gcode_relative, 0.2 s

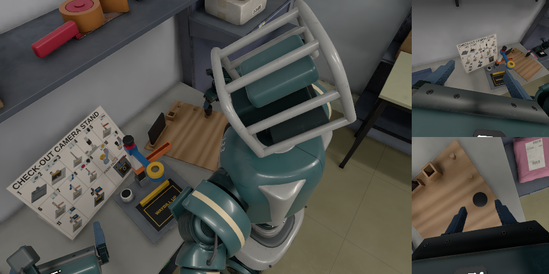R 476 -356 113, 34 -4 -94, -12 -99 0, 64. L 209 432 538, 80 -34 -50, -46 -88 -14, 110. Base. Camera -97 400 1039, 39 -49 -78, -79 -62 -1

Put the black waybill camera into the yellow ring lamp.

T1 G91 G1 X2.9 Y-0.3 Z-7.0
